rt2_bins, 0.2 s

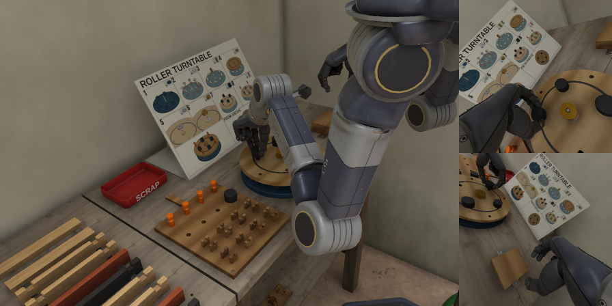R 419 -291 933, 0 0 -100, 84 54 0, 42, tips 15 18 124, 24 75 125, 6 75 125, -10 40 66, -22 39 60. L 449 67 885, 0 0 -100, -92 38 0, 23, tips 16 -28 124, 25 -65 125, 9 -67 125, -10 -43 56, -22 -42 51. Base. Camera -106 714 1413, 61 -59 -53, -74 -67 -9

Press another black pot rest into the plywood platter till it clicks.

0 128 128 128 128 128 128 143 128 128 128 128 128 128 128 128 128 128 128 128 128 128 128 128 128 122 128 128 128 234 128 128 128 128 128 128 128 128 128 128 128 128 128 128 128 128 128 128
